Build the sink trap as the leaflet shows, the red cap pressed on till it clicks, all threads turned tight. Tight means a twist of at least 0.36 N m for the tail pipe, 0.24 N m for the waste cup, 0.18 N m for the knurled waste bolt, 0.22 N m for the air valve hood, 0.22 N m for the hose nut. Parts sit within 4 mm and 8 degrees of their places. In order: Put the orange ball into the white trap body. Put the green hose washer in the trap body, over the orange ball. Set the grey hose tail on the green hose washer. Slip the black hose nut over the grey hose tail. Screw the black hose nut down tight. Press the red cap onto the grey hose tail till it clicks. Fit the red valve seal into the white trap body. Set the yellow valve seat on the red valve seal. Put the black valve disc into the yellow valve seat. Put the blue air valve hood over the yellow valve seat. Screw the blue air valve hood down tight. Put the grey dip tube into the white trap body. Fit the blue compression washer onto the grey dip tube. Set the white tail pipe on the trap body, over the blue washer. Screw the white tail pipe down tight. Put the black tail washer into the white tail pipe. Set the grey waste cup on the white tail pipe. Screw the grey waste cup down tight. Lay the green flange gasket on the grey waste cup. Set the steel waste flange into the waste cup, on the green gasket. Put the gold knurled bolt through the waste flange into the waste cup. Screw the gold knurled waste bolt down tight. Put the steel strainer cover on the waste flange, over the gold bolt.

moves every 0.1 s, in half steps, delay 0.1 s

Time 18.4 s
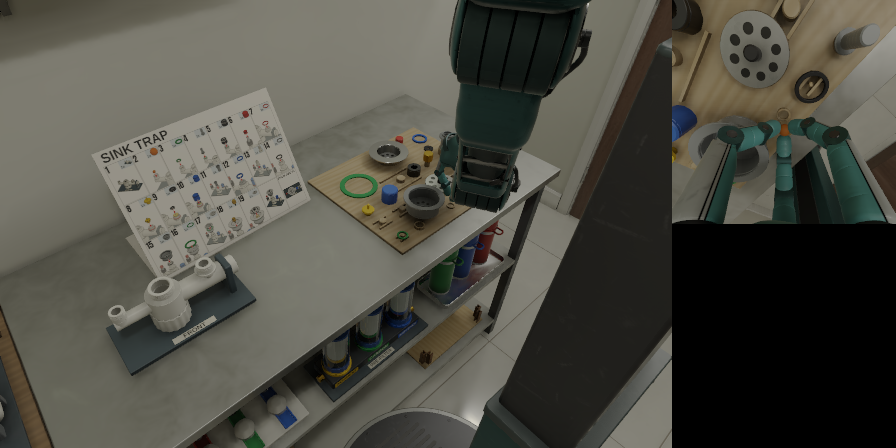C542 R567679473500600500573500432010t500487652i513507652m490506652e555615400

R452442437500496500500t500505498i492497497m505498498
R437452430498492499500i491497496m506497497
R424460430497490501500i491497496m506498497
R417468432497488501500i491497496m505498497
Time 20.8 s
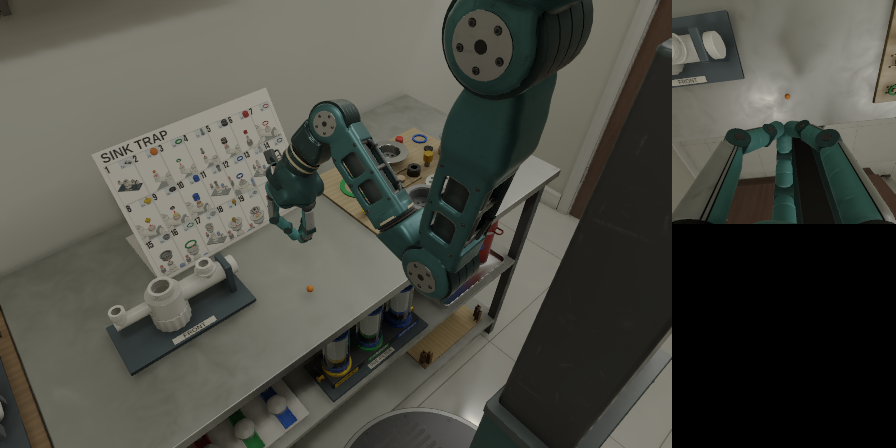C542 R479649408500600500600500505000t500491653i508504653m493504653e535626367

Rt500493503i504503502m496502502
Rt500470508i524514507m477513507
Rt500443505i547527505m452527505
Rt500437497i552530500m446531500
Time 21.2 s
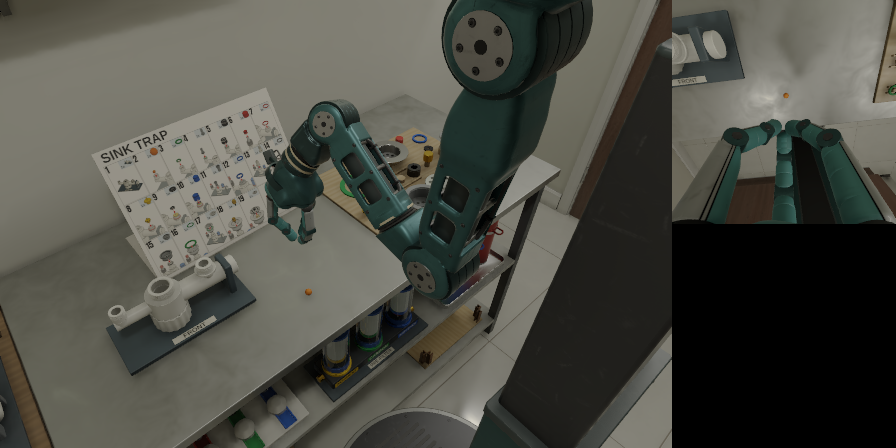C542 R479649407501600500600499505016t500481657i513508656m488507656e535626367

Ri538522496m461523496
Ri526515493m474515493
Rt500492497
Rm493504496
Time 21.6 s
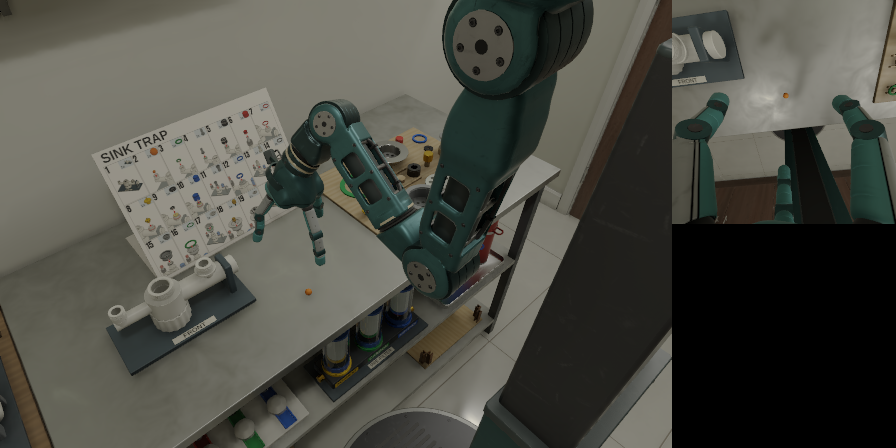C542 R479649407500600500600500505138t500420654i565538656m434538656e535626367

Rt500497499m497502498
hold
hold
hold
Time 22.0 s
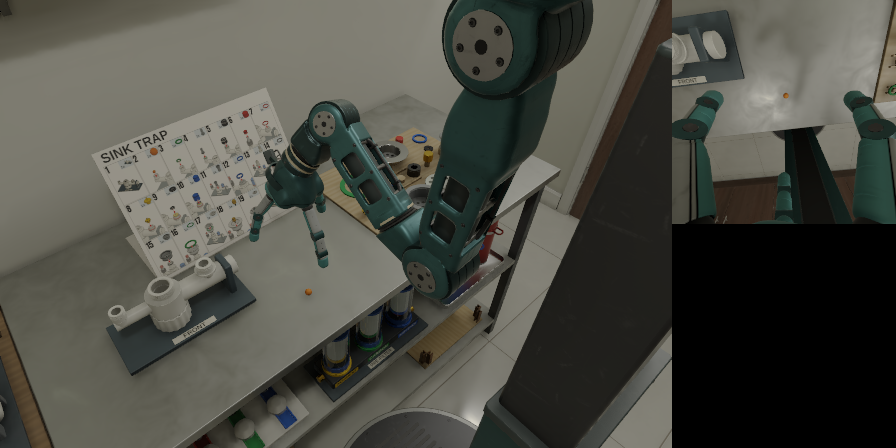C542 R479649407500600500600500505148t500415653i572542653m427542653e535626367

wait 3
R502512501t500506500i496498500m504498500
R502524501500502500500t500511500i491495500m509495500
R503534499500506500500t500512500i491495500m510494500
R503540499500508500500t500509499i491495499m509495499
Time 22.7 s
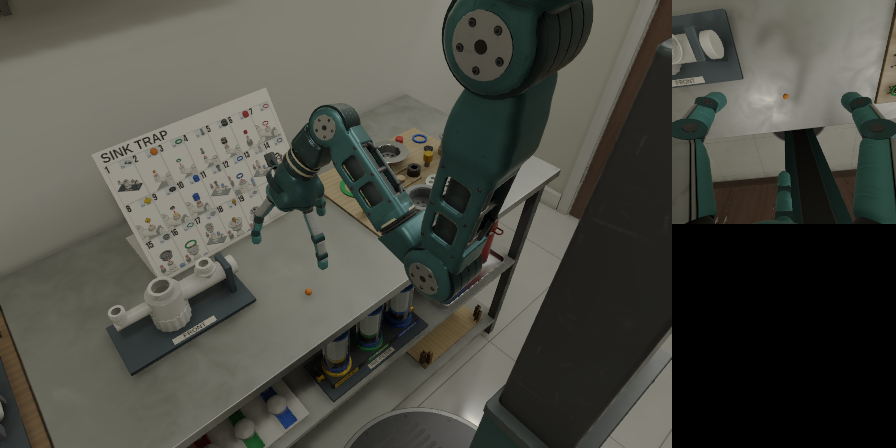C542 R479651408500600500600499504141t500421653i568539653m432539653e536626366

R504546499500510500500t500506500i491495500m509495500
R504552499500514500500t500505500i491495500m510494500
R504556499500516500500t500505500i490494500m511494500
R502558501501516503500t500507500i491495500m510494500
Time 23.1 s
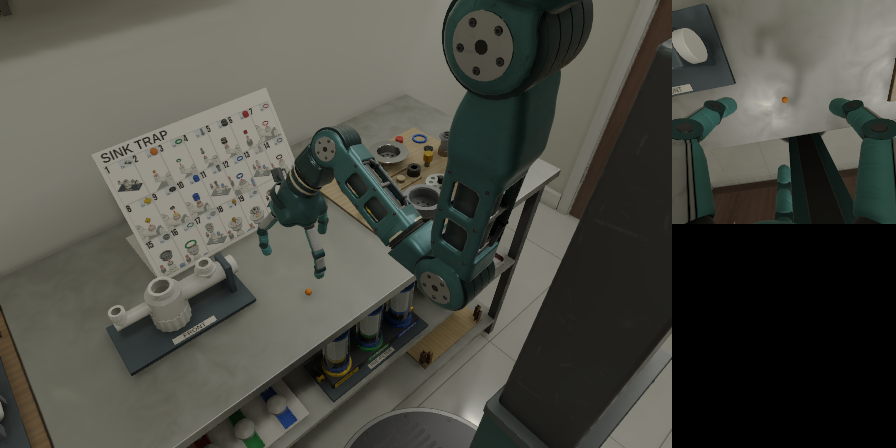C542 R480661407501600500600499496116t500432653i556533653m444532653e540626362

R502556501501516503500t500508500i491495500m510494500
R503550499500514500500t500508500i490494500m510494500
R502544501500510500500t500508500i490494500m510494500
R500538500500506500500t500508500i490494500m510494500
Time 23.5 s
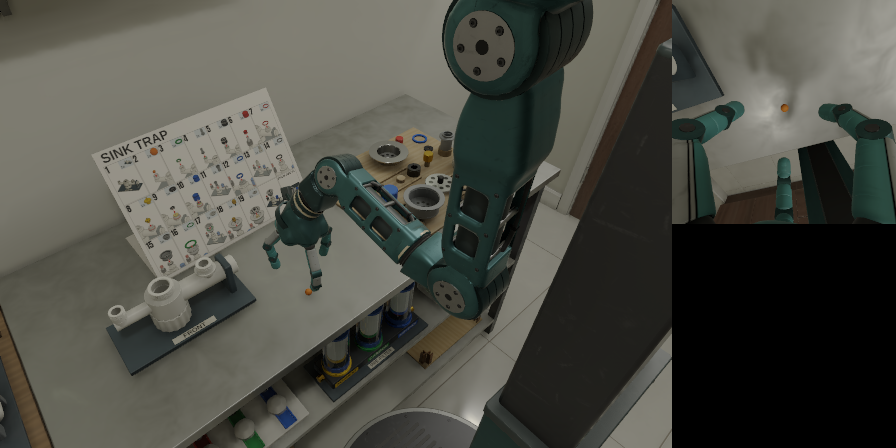C542 R480673407500600500599500485091t500441653i545526653m456525653e543626358

R501532498500504500500t500509500i489494500m510494500
R501526498t500510500i489494500m511494500
R502518501t500512500i489494500m511494500
R500512500t500512500i489493500m511494500
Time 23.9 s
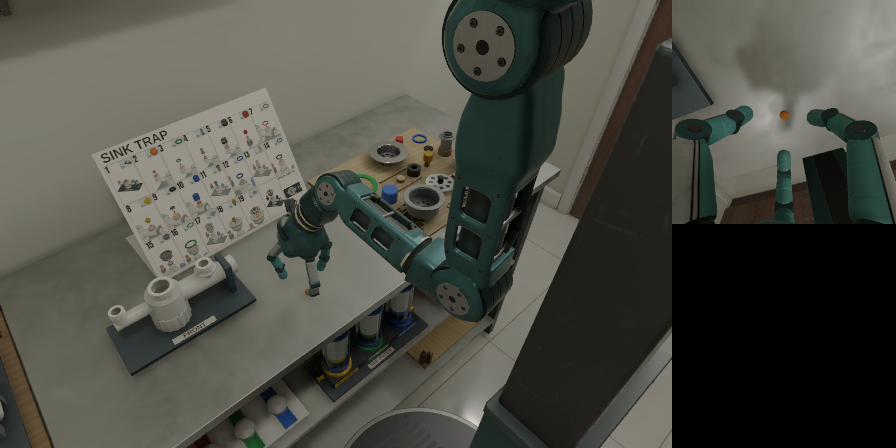C542 R481680407501600500598499481065t500452653i533519653m469518653e544626357

R500506500t500512500i489493500m511494500
Rt500512500i493496500m505497500
Rt500513500i494497500m505497500
Rt500513500
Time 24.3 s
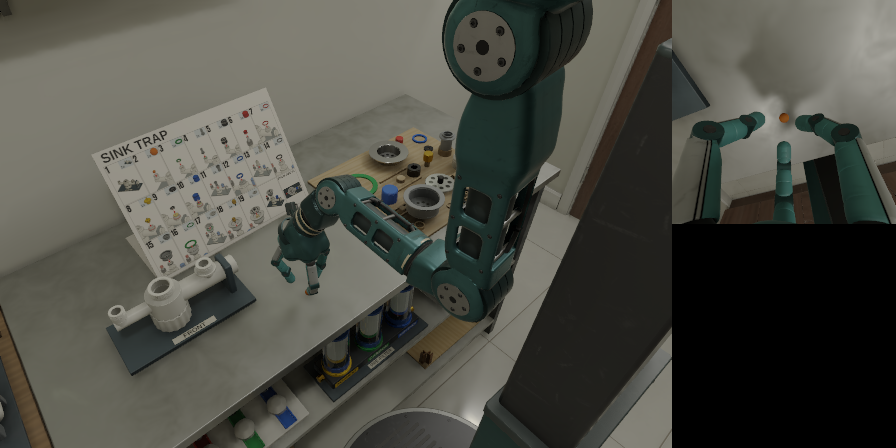C542 R481682407500600500598500481036t500468653i520512653m480511653e544626357

Rt500503498i493496497m507496497
Rt500511494i482490490m518490490
Rt500502500i499499500m501500500
Rt500508498i493496497m506496497
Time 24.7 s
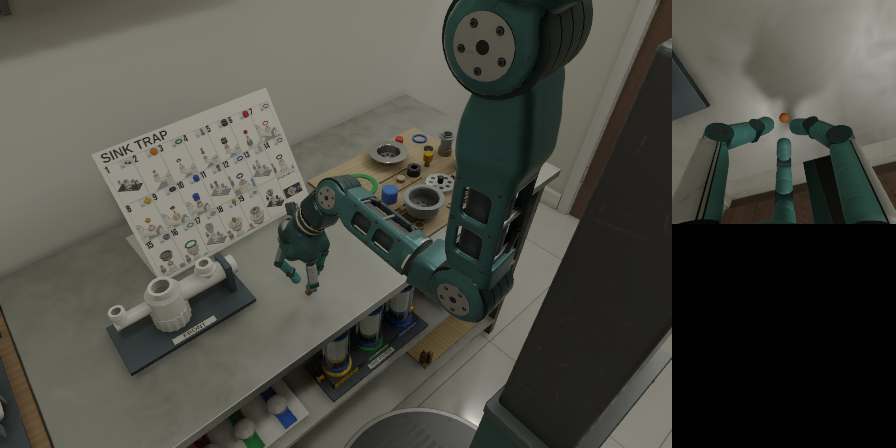C542 R481682407500600500598500481015t500479650i511507650m489507650e544626357

Rt500513495i487493492m512493492
Rt500499502i507504503m494504503
R500502500
R500510500502502501500
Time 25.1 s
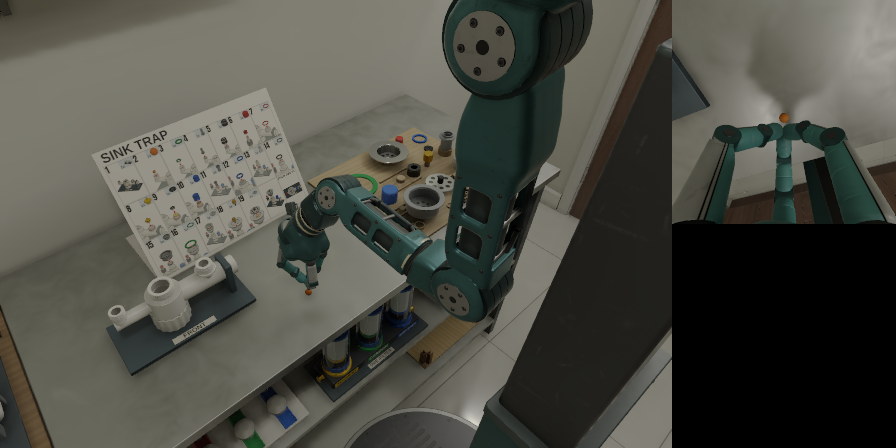C542 R481682407500600500598500481001t500489648i507504648m493504648e544626357

R500520500
R501526498
R500526500
R500524500
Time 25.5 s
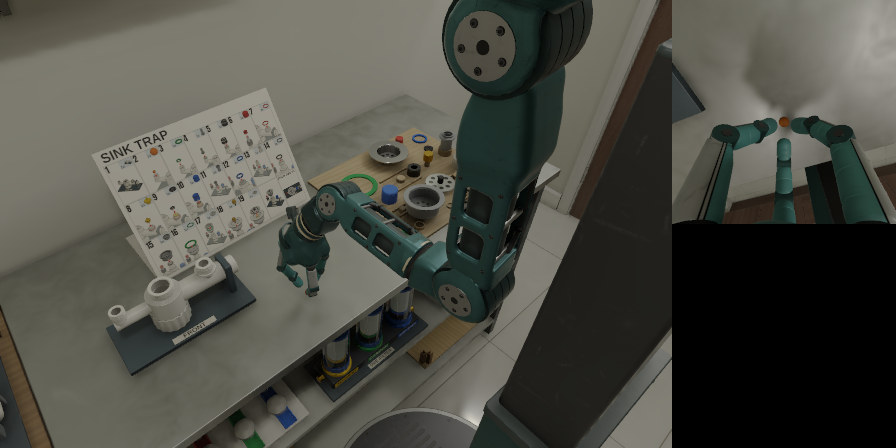C542 R481686407500600500598500481020t500482652i516509653m484509652e545626357

R500520500
R500516500
R500510500
R500506500
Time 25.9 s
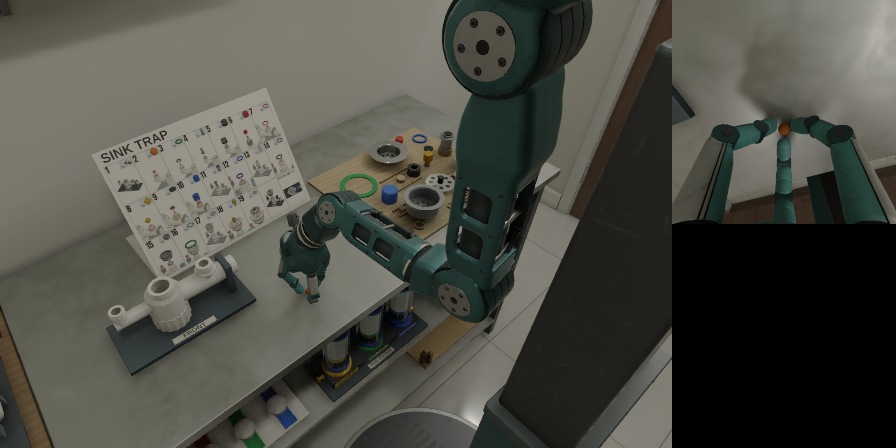C542 R481690407500600500598500481021t500482652i516509653m484509652e544626357

hold
hold
Rt500505500i496497500m504498500
hold
Rt500505500i495497500m504498500
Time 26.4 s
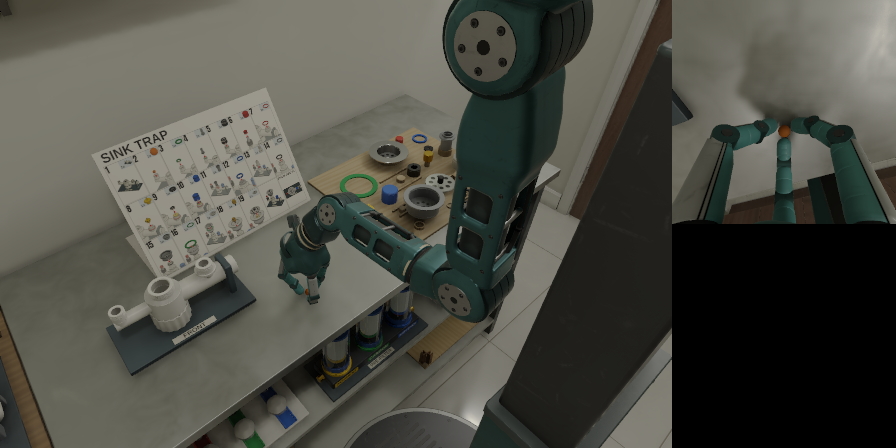C542 R481691407500600501598500481019t500483652i516509653m485509652e544626357

Rt500505500i495497500m504498500
R500502500t500501499i498499499m501499499
Rt500504498i494497497m506497497
Rt500505496i493496495m507496495
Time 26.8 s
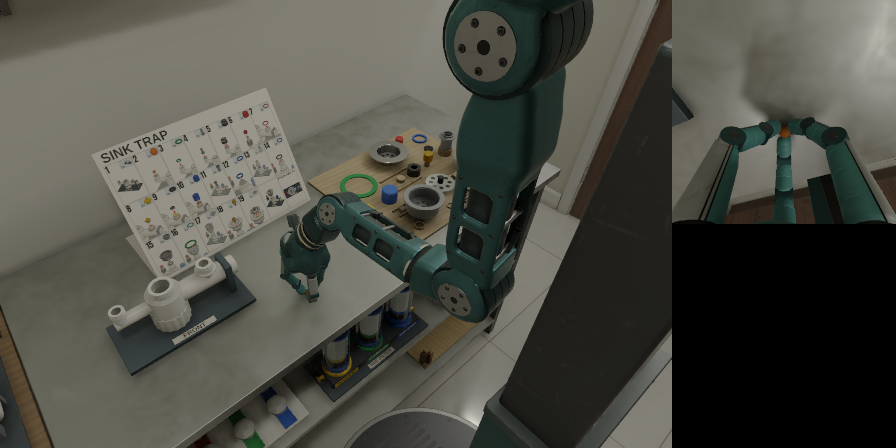C542 R481690407500600501598500481012t500487653i513507653m487507653e544626357

Ri493496496m507496496
Rt500505498
Rm506497497
hold
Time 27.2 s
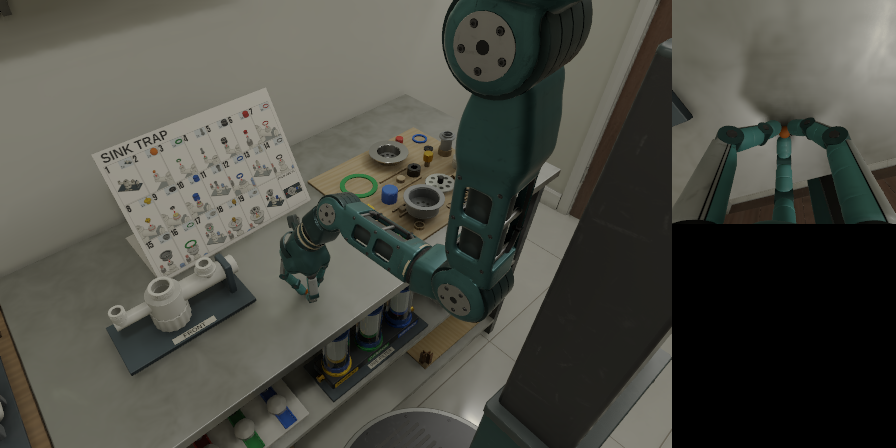C542 R481691407500600501598500481011t500487652i512507652m488507652e544626357

hold
R498492499
R496482499
R485474495499496502500
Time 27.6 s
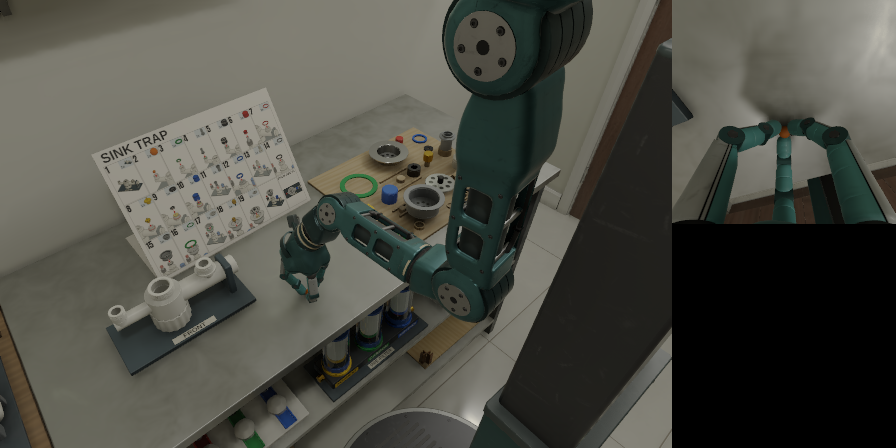C542 R481690407500600500598500481011t500487652i512507652m488507652e544626357

R470470490499490502500
R455464483500486500500
R444456479500484500500
R432448477500482500500
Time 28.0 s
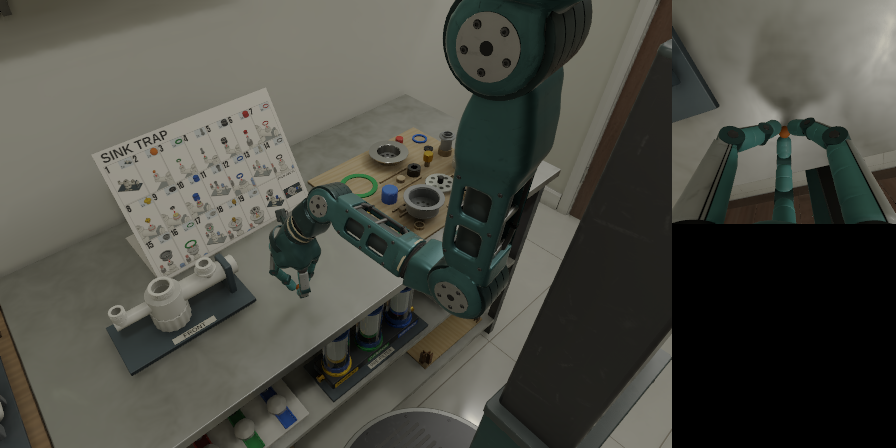C542 R475684405499600500599501487011t500487652i512507652m488507652e542626359

R422440476498480499500
R414438473498480499500
R412440474498482499500
R409446476500486500500
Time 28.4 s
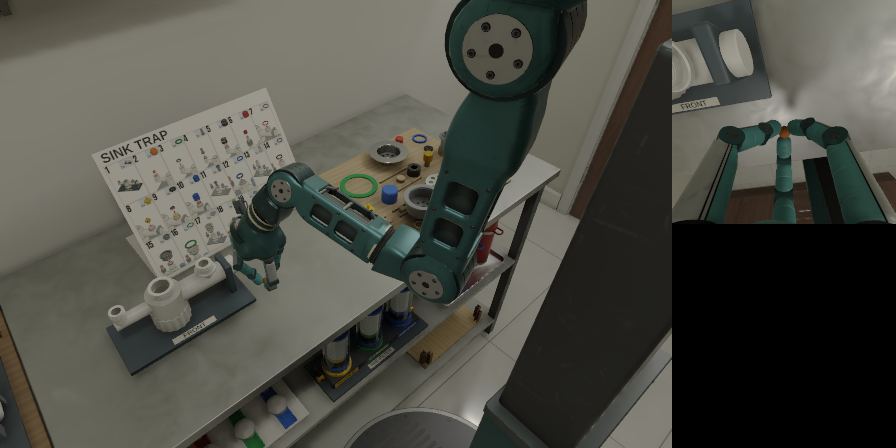C542 R459672400500600500600500501011t500487652i512507652m488507652e532626366

R406448477499488502500
R402452478497488501500
R400460479498488499500
R396468478500488500500
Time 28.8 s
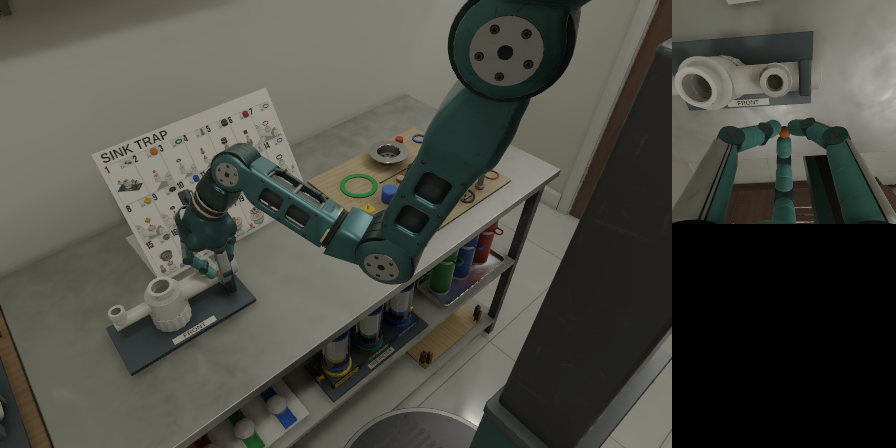C542 R438660395500600500599500511011t500487652i512507652m488507652e514622372

R397478474499490502500
R397490467499490502500
R401498460499488502500
R412506455499488502500
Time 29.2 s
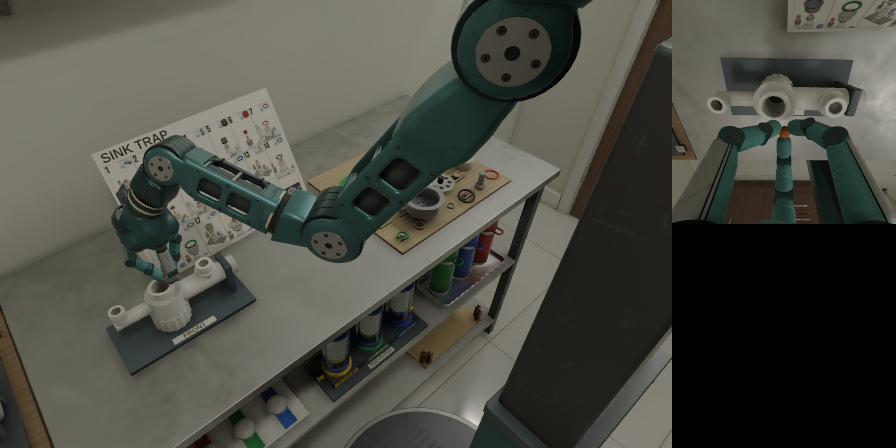C542 R416656389500600499598500519011t500487652i512507652m488507652e495612374

R424514455499490502500
R440516459501490503500
R456516468501492503500
R475518481
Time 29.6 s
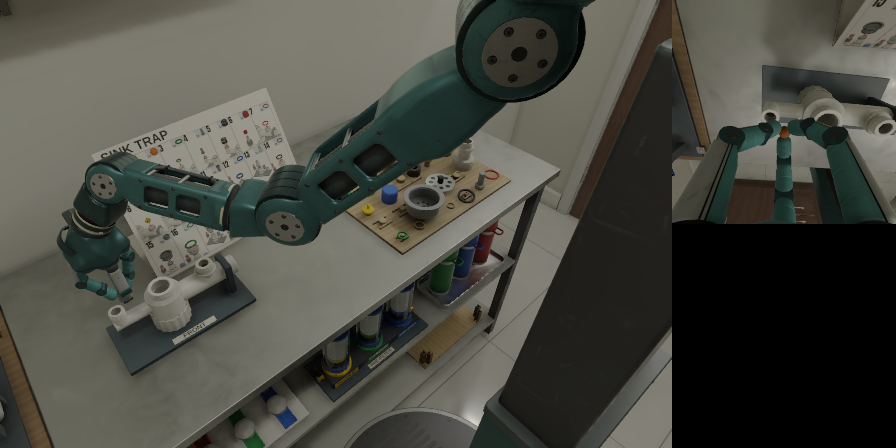C542 R399658380501600500596500527010t500487652i512507652m488507652e481602372

R490518492499498502500
R498512499
hold
hold
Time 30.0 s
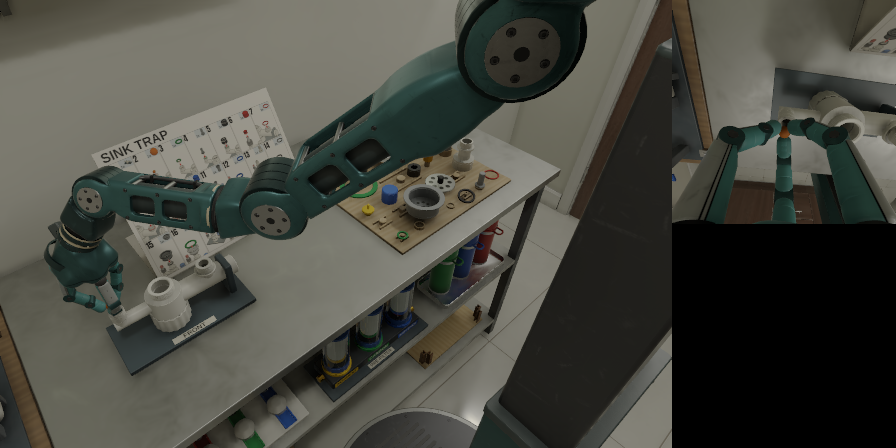C542 R396661377500600500596500529010t500487652i512507652m488507652e478599372

hold
hold
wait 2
R502502501
R504506501
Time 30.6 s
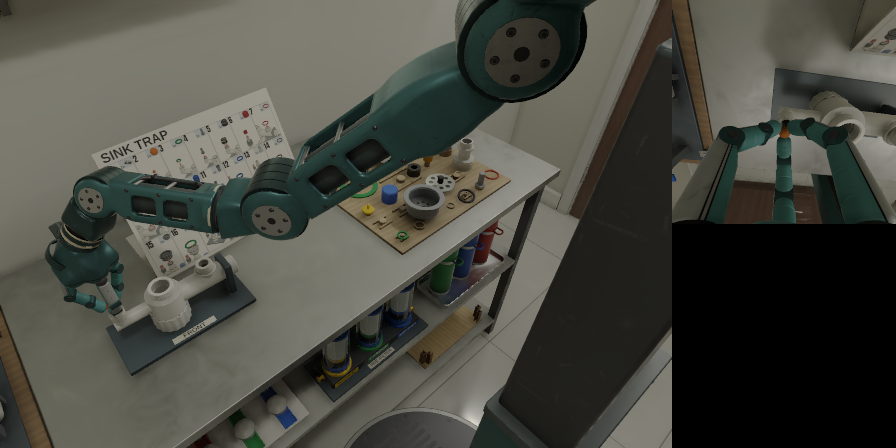C542 R396661377500600500596500529010t500487652i512507652m488507652e478599372

R506508502
R504510501
R500508500
R500506500501500498500t500506497i494496497m505496498
